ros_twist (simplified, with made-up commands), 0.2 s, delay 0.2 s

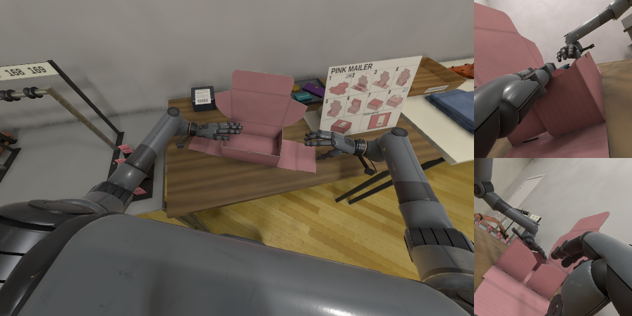R 545 -223 837, 5 73 -68, 5 68 73, 96, tips 17 -12 122, 29 106 123, 6 107 125, -18 107 121. L 535 158 793, 1 -60 -80, -31 76 -57, 29, tips 61 -102 74, 33 -143 97, 6 -153 101, -22 -142 99. Base. Head 12 58. Camera 116 14 1370, 52 11 -85, 20 -98 0

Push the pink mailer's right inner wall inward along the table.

right_twist: {linear: {x: -0.003, y: 0.081, z: -0.003}, angular: {x: 0.00, y: 0.00, z: 0.00}}
right_gripper: {position: 0.096}
right_thumb: {thumb_x: 0.000, thumb_y: 0.000, thumb_z: 0.000}
right_index: {index_x: 0.000, index_y: 0.000, index_z: 0.000}
right_middle: {middle_x: 0.000, middle_y: 0.000, middle_z: 0.000}
right_ring: {ring_x: 0.000, ring_y: 0.000, ring_z: 0.000}
left_twist: {linear: {x: 0.000, y: 0.000, z: 0.000}, angular: {x: 0.00, y: 0.00, z: 0.00}}
left_gripper: {position: 0.028}
left_thumb: {thumb_x: -0.008, thumb_y: -0.004, thumb_z: -0.006}
left_index: {index_x: 0.000, index_y: 0.000, index_z: 0.000}
left_middle: {middle_x: 0.000, middle_y: 0.000, middle_z: 0.000}
left_ring: {ring_x: 0.000, ring_y: 0.000, ring_z: 0.000}
cmd_vel: {linear: {x: 0.000, y: 0.000}, angular: {z: 0.00}}
head: {pan: 0.00, tilt: 0.00}
